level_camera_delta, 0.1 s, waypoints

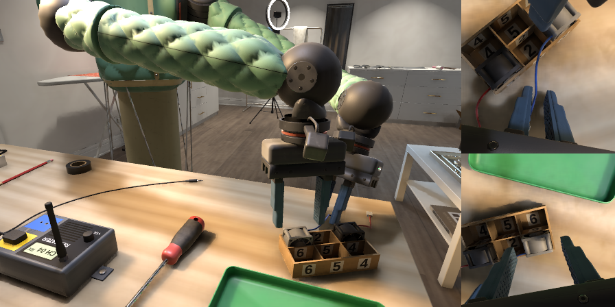R 105 243 359, 1 99 -11, -99 0 -14, 56. L 179 285 427, -29 92 -28, -70 0 71, 16. Camera 1097, 0 36 93, 100 0 0

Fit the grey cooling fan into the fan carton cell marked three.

R490439497500500500500 L498503504501493497504
